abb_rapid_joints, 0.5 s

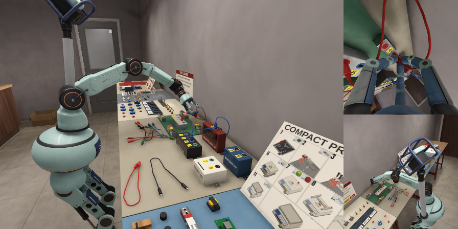R joints -18 56 59 -58 62 107, 706 39 109, 37 -65 -67, 35 -57 75, 8, tips 0 -16 146, 9 4 144, -9 4 145. Torso joints 287. Base. Camera 242 -1034 499, 25 91 -33, 96 -27 -1
MoveAbsJ [-17.7,55.8,58.6,-58.4,62.2,107.1], vmax, fine, tool0;
g_MoveTo 7.8;
Set_thumb [0.0,-15.7,146.4];
Set_index [9.3,3.9,144.4];
Set_middle [-9.2,3.9,144.6];
Set_torso [287.2];
Set_base [0.0,0.0,0.0];

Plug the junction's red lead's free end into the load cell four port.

MoveAbsJ [-17.5,55.3,61.9,-59.1,58.8,111.1], vmax, fine, tool0;
g_MoveTo 0.0;
Set_thumb [0.0,-16.0,146.3];
Set_index [3.5,2.5,141.6];
Set_middle [-3.2,2.6,141.9];
